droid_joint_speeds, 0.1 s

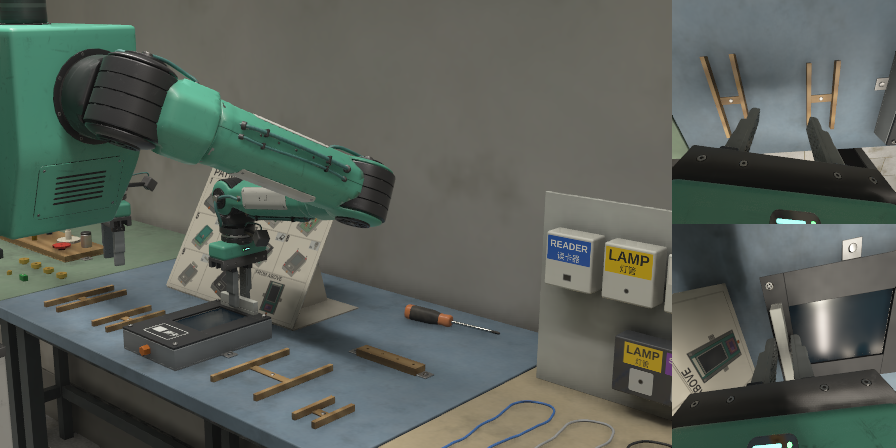R joints 65 18 -96 100 -116 82 -4, 469 8 65, 0 0 -100, -100 0 0, 18. L joints 58 68 -89 133 62 -78 53, 367 288 121, -1 0 -100, -26 -97 0, 60. Torso joints 783. Base. Camera -654 -1344 638, 70 68 -23, 70 -72 0

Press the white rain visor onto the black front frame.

[0.20, 0.06, -0.03, 0.19, 0.14, 0.04, 0.03, 0.77, 0.01, 0.00, 0.01, 0.01, 0.01, -0.01, 0.00, 0.46, -0.006, 0.000, 0.000, 0.00]
